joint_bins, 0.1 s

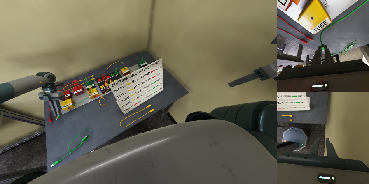R joints 106 127 -82 135 -83 97 4, 227 -582 1147, 25 2 -97, 8 -100 0, 28. L joints 77 45 -107 75 -85 100 11, 503 449 883, -58 21 -78, -34 -94 -1, 13. Torso joints 815. Base. Head -19 58. Camera 118 -23 1525, 49 -17 -85, -33 -95 0

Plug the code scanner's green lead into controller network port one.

128 128 128 128 128 128 128 55 134 133 133 140 129 124 139 0 128 128 128 128 128 128
